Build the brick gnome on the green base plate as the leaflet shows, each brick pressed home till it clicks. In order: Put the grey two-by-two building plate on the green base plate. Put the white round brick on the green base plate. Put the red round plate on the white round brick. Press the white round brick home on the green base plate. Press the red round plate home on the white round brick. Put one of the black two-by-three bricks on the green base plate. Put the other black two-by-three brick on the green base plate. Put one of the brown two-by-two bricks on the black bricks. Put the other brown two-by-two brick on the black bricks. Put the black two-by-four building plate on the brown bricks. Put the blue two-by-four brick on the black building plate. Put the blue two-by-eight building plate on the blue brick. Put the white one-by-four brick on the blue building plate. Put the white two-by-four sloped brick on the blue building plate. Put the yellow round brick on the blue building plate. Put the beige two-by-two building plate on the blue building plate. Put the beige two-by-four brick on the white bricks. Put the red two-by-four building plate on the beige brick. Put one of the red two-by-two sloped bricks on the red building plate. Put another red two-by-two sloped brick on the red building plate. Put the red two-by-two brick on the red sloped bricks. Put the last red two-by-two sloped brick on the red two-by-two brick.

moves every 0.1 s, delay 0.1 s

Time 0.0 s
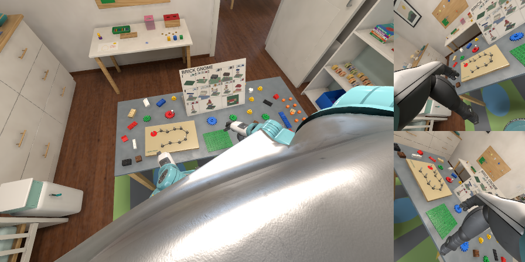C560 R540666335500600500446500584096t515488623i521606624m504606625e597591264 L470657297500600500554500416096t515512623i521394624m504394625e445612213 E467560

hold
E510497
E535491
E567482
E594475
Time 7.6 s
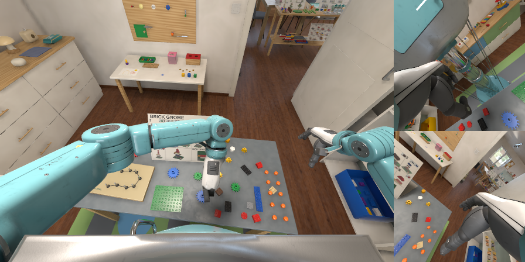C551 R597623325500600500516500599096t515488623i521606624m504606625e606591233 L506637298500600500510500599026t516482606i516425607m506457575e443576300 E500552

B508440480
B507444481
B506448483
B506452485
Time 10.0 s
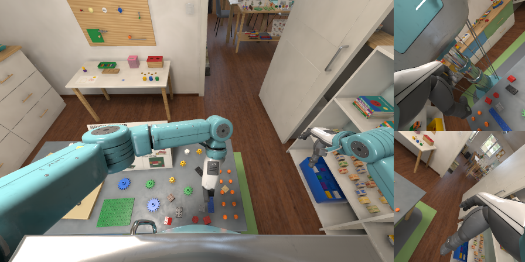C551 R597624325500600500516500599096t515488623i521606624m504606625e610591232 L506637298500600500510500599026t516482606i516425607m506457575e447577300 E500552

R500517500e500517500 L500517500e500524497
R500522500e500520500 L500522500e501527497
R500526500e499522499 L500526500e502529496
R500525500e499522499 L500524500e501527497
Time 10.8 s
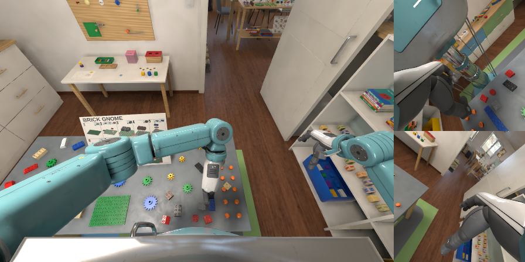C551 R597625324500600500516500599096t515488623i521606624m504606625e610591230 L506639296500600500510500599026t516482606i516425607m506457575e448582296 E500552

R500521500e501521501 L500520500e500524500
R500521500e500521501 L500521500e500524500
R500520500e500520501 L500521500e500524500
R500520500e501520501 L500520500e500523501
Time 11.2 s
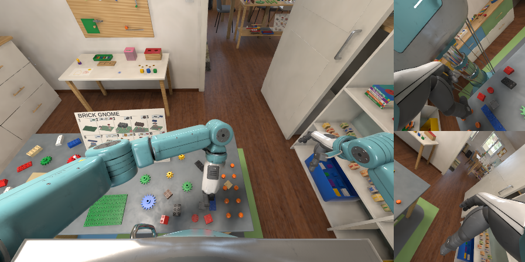C551 R597625322500600500516500599096t515488623i521606624m504606625e610590229 L506639295500600500510500599026t516482606i516425607m506457575e448583295 E500552

R500521500e501521501 L500521500e500524501
R500523500e500522501 L500522500e500525501
R500522500e500521501 L500521500e499525501
R500521500e500521501 L500521500e500525501
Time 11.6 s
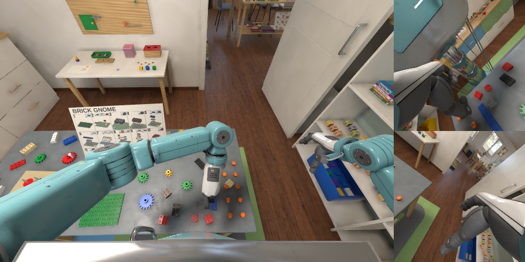C551 R597625321500600500516500599096t515488623i521606624m504606625e610590227 L506639294500600500510500599026t516482606i516425607m506457575e447584293 E500552

R500521500e500521501 L500522500e500525501
R500522500e500521501 L500522500e500525501
R500521500e500521501 L500521500e499525501
R500521500e500521501 L500521500e499525501
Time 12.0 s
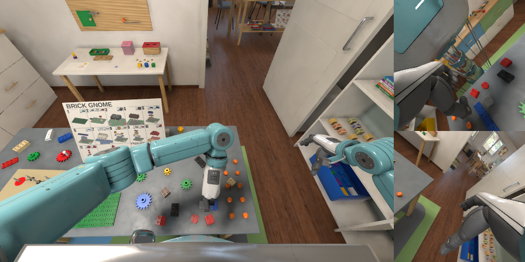C551 R597625319500600500516500599096t515488623i521606624m504606625e610590225 L506639292500600500510500599026t516482606i516425607m506457575e447586292 E500552

R500522500e500521501 L500521500e499525501
R500521500e500520501 L500521500e499525502
R500521500e500521501 L500521500e499525502
R500521500e500521501 L500521500e499525502
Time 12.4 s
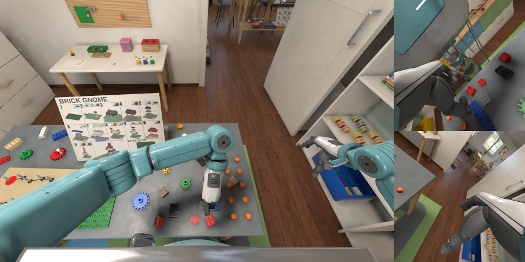C551 R597625316500600500516500599096t515488623i521606624m504606625e610590223 L506639289500600500510500599026t516482606i516425607m506457575e447587290 E500552

R500519500e501520501 L499520500e499525502
R500515500e502519501 L500516500e499524503
R500510500e501515501 L500510500e499519502
R500505500e500508501 L500505500e500510501
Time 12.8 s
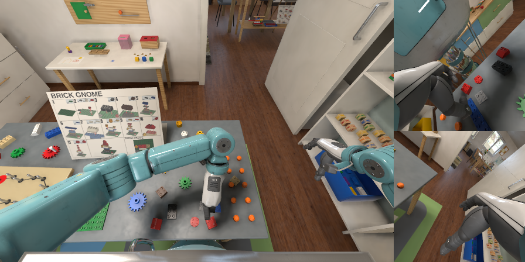C551 R597623313500600500516500599096t515488623i521606624m504606625e610589220 L506637286500600500510500599026t516482606i516425607m506457575e446589288 E500552

Le500503500
L500501500
hold
hold
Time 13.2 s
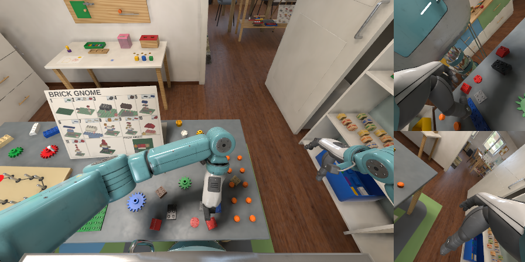C551 R597623313500600500516500599096t515488623i521606624m504606625e610590220 L505636286500600500510500599026t516482606i516425607m506457575e446590288 E500552

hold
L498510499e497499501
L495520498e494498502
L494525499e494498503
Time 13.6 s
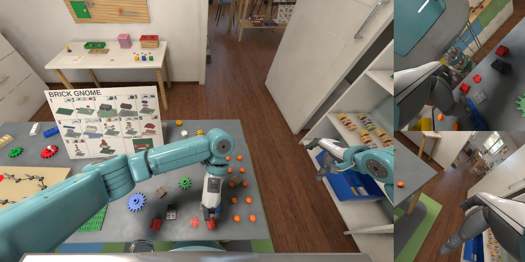C551 R597623313500600500516500599096t515488623i521606624m504606625e610590220 L505639286500600500510500599026t516482606i516425607m506457575e446590288 E500552

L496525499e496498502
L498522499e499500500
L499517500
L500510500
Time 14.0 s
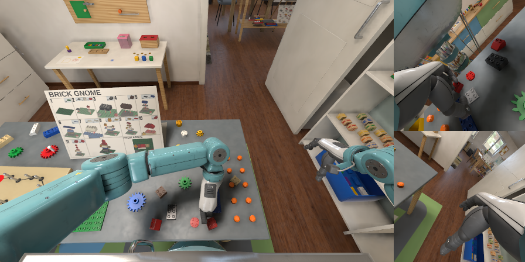C551 R597623313500600500516500599096t515488623i521606624m504606625e610590220 L503649285500600500510500599026t516482606i516425607m506457575e444589289 E500552

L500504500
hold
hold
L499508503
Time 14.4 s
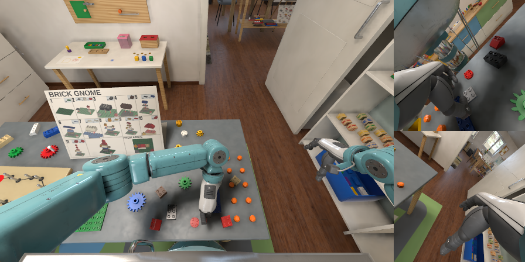C551 R597623313500600500516500599096t515488623i521606624m504606625e610590220 L503651285500600500510500599026t516482606i516425607m506457575e445590288 E500552

L498516506e503499500
L499520505e504497502
L499517503e505498501
L499510501
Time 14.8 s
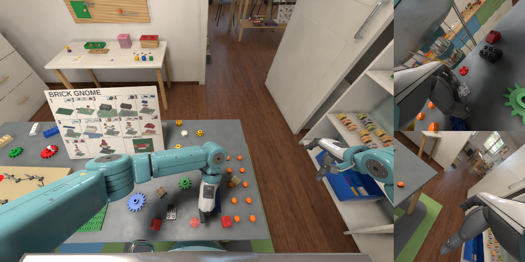C551 R597623313500600500516500599096t515488623i521606624m504606625e610590220 L503657287500600500510500599026t516482606i516425607m506457575e446589289 E500552

hold
hold
hold
L500501500
hold
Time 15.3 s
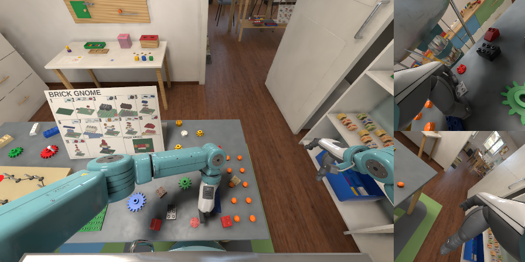C551 R597623313500600500516500599096t515488623i521606624m504606625e610590220 L503659287500600500510500599026t516482606i516425607m506457575e447589288 E500552

L500501500
L500502500
hold
L500502500
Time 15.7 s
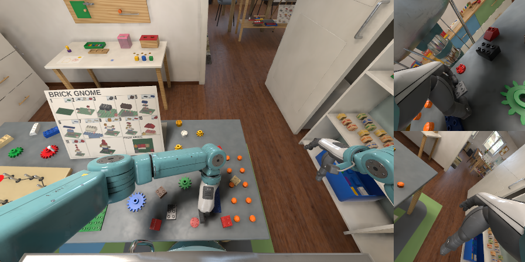C551 R597623313500600500516500599096t515488623i521606624m504606625e610590220 L503659287500600500510500599026t516482606i516425607m506457575e447590288 E500552

hold
L500502500
L501502500
L501502500
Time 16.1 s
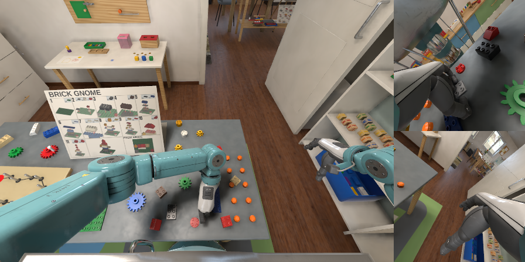C551 R597623313500600500516500599096t515488623i521606624m504606625e610590220 L503660287500600500510500599026t516482606i516425607m506457575e447590288 E500552

L500502500
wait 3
Lt500496500i500504501
hold
Li500505500
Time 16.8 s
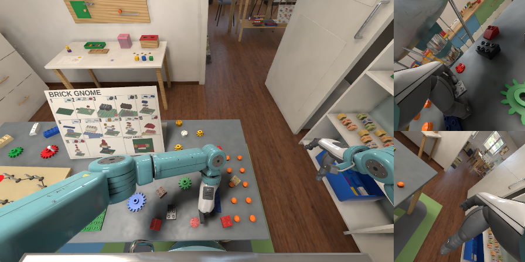C551 R597623313500600500516500599096t515488623i521606624m504606625e610590220 L503660287500600499510501599023t516480606i517426607m506457575e448590288 E500552

Lt501498500i501505500
hold
Li500504501
Lt500504501i500504501
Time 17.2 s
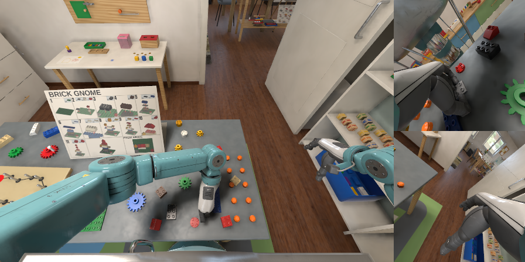C551 R597623313500600500516500599096t515488623i521606624m504606625e610590220 L503660287500600500510500599018t517477606i517432607m506457575e448590288 E500552

Li500504501
Lt500498500i500501500m500500499
Lt500494499i500502499m500500497
Lt501492498i501503498
Li501504498m500500497
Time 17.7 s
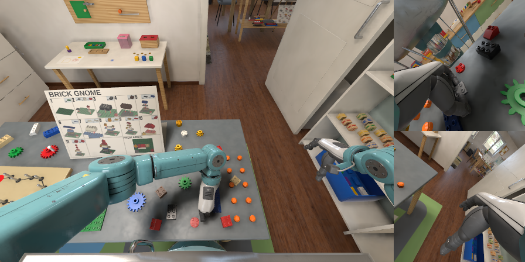C551 R597623313500600500516500599096t515488623i521606624m504606625e610590220 L503660287500600500510500599017t517477606i517434607m506456574e448590288 E500552

Lt501495499i501506498m500500497
Lt500495499m500500497
Lm500500497
hold
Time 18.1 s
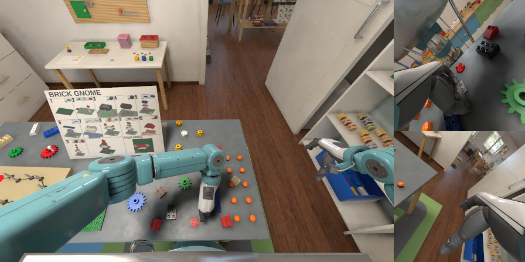C551 R597623313500600500516500599096t515488623i521606624m504606625e610590220 L503660287500600500510500599016t517475607i518433607m506456570e448590288 E500552

Li501506498m500500497
Le500504496
Lm500500497e500510490
Le502514485
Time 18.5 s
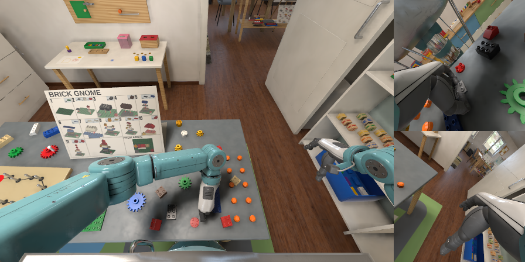C551 R597623313500600500516500599096t515488623i521606624m504606625e610590220 L503660287500600500510500599015t517475607i518433607m506456566e448590287 E500552

L500501499500500500500m500499498e503515483
Le505514483
Le505512484
L499502500
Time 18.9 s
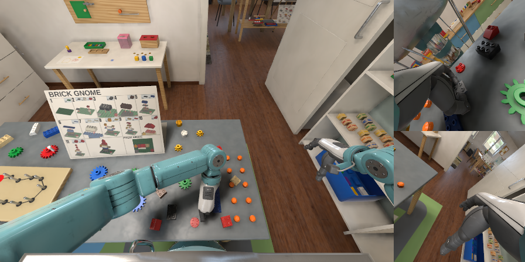C551 R597623313500600500516500599096t515488623i521606624m504606625e610590220 L503660287500600500510500599016t517475607i518433608m506455564e449596281 E500552

hold
hold
L495485500e489497506
L491468499e480498507
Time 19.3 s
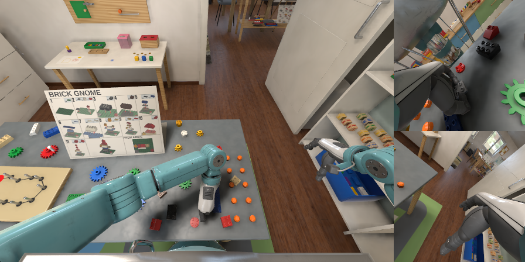C551 R597623313500600500516500599096t515488623i521606624m504606625e610590220 L503660287500600500510500599016t517475607i518433608m506455564e450597279 E500552

L489459499500497500500e479499505
L486460498500494500500
L473468496499490500500
L458479494499486500500
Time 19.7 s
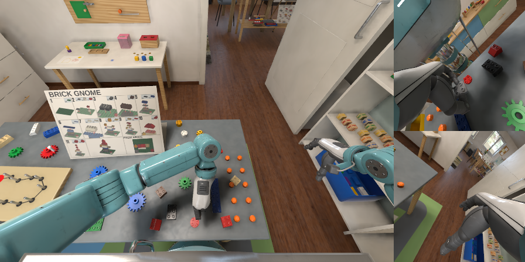C551 R597623313500600500516500599096t515488623i521606624m504606625e610590220 L497643287501600501504499600016t517475607i518433608m506455564e441597281 E500552

L448491492499483501500
L445498492499481501500
L445502492499479500500
L445503492500478500500
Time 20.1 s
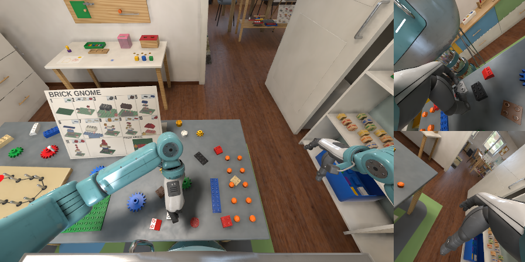C551 R597623313500600500516500599096t515488623i521606624m504606625e610590220 L476640284500600500479500598016t517475607i518433608m506455564e418600275 E500552

L445503492500477500500
L446502492499476500500e447486459
L446502493499475500500
L446503493500474501500
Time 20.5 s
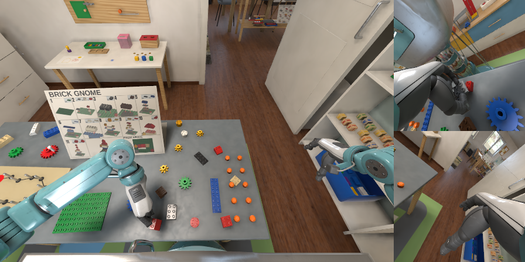C551 R597623313500600500516500599096t515488623i521606624m504606625e610590220 L453641281501600500447500585016t517475607i518433608m506455564e393596259 E500552

L446503492500474501500
L446503492500475500500
L445502492500475500500
L446501492500476500500
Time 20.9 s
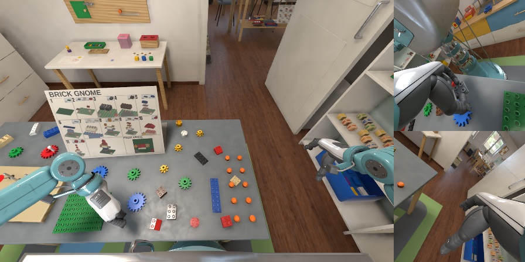C551 R597623313500600500516500599096t515488623i521606624m504606625e610590220 L430642278500600500419500559016t517475607i518433608m506455564e374582242 E500552

L452501493500479500500
L459500495500483500500
L463500495500485500500e487453498
L469500496500488500500e492464501
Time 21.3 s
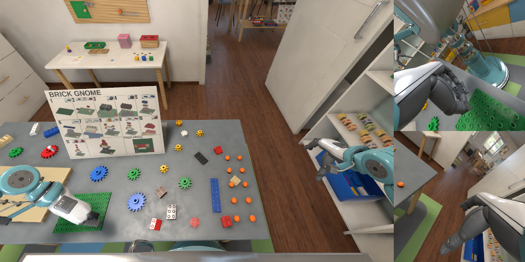C551 R597623313500600500516500599096t515488623i521606624m504606625e610590220 L410642276500600500406500533016t517475607i518433608m506455564e362559233 E500552

L476501496500491500500e497483494
L479501497500492501500
L478501496500492501500
L475501496500491500500
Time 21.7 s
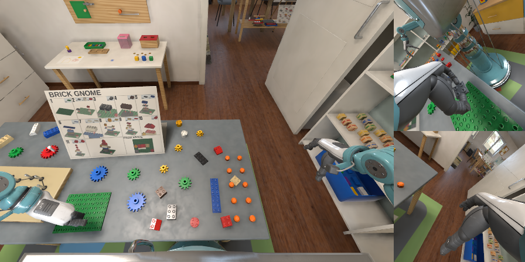C551 R597623313500600500516500599096t515488623i521606624m504606625e610590220 L400642275500600501402500519016t517475607i518433608m506455564e361551230 E500552

L463503494500489500500e509520468
L454507492499486501500e510520472
L458518493499487501500
L470527495500491500500
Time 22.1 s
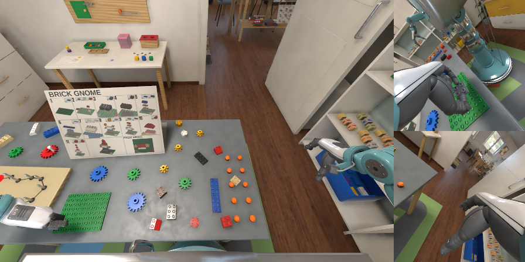C551 R597623313500600500516500599096t515488623i521606624m504606625e610590220 L384644272500600500400500502016t517475607i518433608m506455564e364558218 E500552

L484528498
L495523500500499501500
L500513500
hold
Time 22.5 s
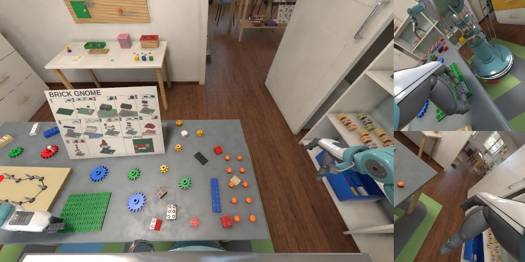C551 R597623313500600500516500599096t515488623i521606624m504606625e610590220 L378655271500600500400500496016t517475607i518433608m506455564e365564219 E500552

hold
hold
L500502501500498500500
L500503501500497500500
Lt499496498i501507498m500500499
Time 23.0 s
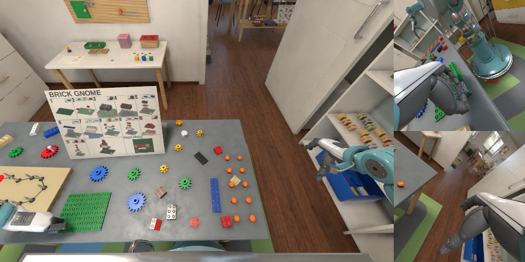C551 R597623313500600500516500599096t515488623i521606624m504606625e610590220 L378656271500600500400500495016t517475607i518433608m506455564e366565219 E500552

hold
hold
L500501500
L500502500
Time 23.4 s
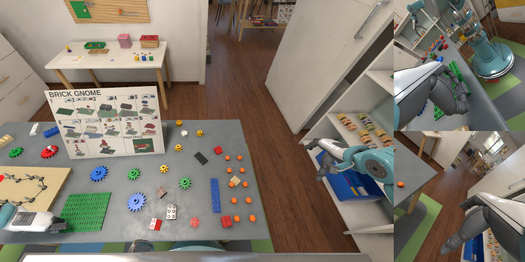C551 R597623313500600500516500599096t515488623i521606624m504606625e610590220 L378656272500600500400500493016t517475607i518433608m506455563e366566219 E500552

L500503501
hold
L501502500
L500503499
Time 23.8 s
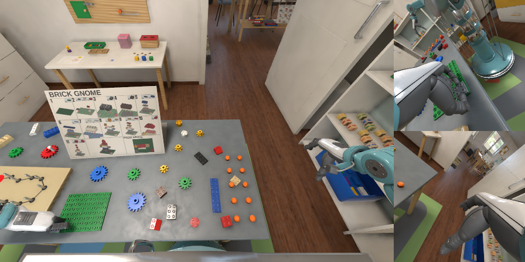C551 R597623313500600500516500599096t515488623i521606624m504606625e610590220 L378657272500600500400500493016t517475607i518433608m506455563e366566219 E500552

L501503500
L501502501
hold
hold
